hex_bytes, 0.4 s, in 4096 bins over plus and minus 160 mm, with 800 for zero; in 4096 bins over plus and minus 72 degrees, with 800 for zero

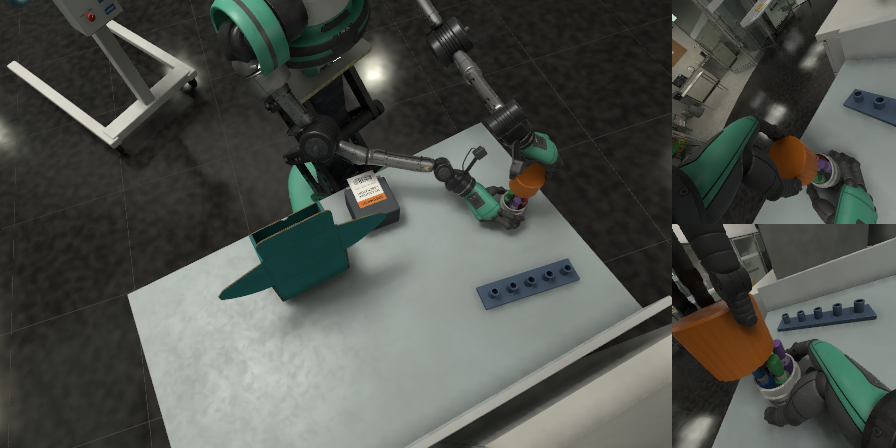R 377 1073 559, 80 57 18, 22 0 -97, 74, tips 15 3 124, 24 91 125, 7 93 125, -10 40 66, -22 39 60. L 387 937 570, 0 100 1, -100 0 5, 66, tips 15 -9 125, 23 -91 128, 6 -89 126, -10 -43 56, -22 -42 51. Base. Camera 1099, -8 89 44, 100 9 0

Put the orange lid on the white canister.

80080080080080080063880A84C8007FF7AD8007FA7AF80080080080080080080089384381A800800800794800800800800800800800800800800800800800800800800800800
